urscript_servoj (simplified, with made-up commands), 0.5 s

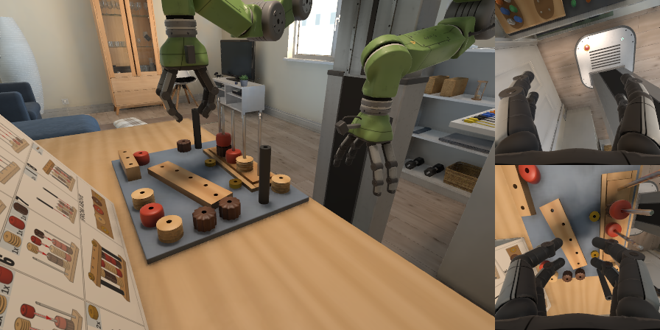R joints -23 -10 67 51 125 141 -28, 475 -27 953, -1 -1 -100, -100 6 1, 43, tips 18 -29 147, 18 30 146, -18 29 146, -18 -30 147. L joints -2 -65 24 121 29 -96 107, 142 197 808, 0 1 -100, -26 -97 -1, 126, tips 18 74 147, 18 -74 147, -18 -74 147, -18 74 147. Torso joints 782. Base. Camera 665 528 1095, -47 -77 -43, -85 52 0
right: servoj([-0.4089, -0.1692, 1.1688, 0.8949, 2.1858, 2.4591, -0.4854])
right: rq_move(167)
right: set_thumb([0.018, -0.029, 0.147])
right: set_index([0.018, 0.030, 0.146])
right: set_middle([-0.018, 0.029, 0.146])
right: set_ring([-0.018, -0.030, 0.147])
left: servoj([-0.0425, -1.1310, 0.4207, 2.1129, 0.5030, -1.6800, 1.8631])
left: rq_move(0)
left: set_thumb([0.018, 0.074, 0.147])
left: set_index([0.018, -0.074, 0.147])
left: set_middle([-0.018, -0.074, 0.147])
left: set_ring([-0.018, 0.074, 0.147])
set_torso([0.782])
set_base([0.000, 0.000, 0.0000])

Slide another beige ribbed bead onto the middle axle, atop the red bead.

right: servoj([-0.4169, 0.4162, 0.6324, 0.6446, 2.4301, 2.0880, -0.2228])
left: servoj([-0.0403, -1.1304, 0.4208, 2.1120, 0.5041, -1.6802, 1.8608])
set_base([0.000, 0.000, 0.0001])
